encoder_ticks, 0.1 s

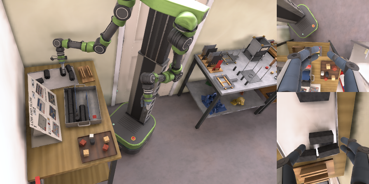R joints 62 17 70 30 -102 65, 331 -617 81, -7 -10 -99, -57 -81 12, 92, tips 0 -55 145, 12 54 147, -12 54 146. L joints -14 -21 140 -36 -97 -128, 340 221 263, 0 0 -100, 64 77 0, 21, tips 0 20 146, 12 -18 146, -12 -19 147. Torso joints 815. Base. Camera 1219 543 1484, -60 -27 -76, -56 81 16
2758,2243,2839,2384,892,2786,92,0,-55,145,12,54,147,-12,54,146,1890,1811,3640,1643,943,596,21,0,20,146,12,-18,146,-12,-19,147,815,0,0,2048

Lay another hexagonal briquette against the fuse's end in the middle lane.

2758,2266,2744,2379,956,2749,93,0,-56,145,12,55,146,-12,54,146,1890,1811,3640,1643,943,596,21,0,20,146,12,-19,146,-12,-19,147,815,0,0,2048
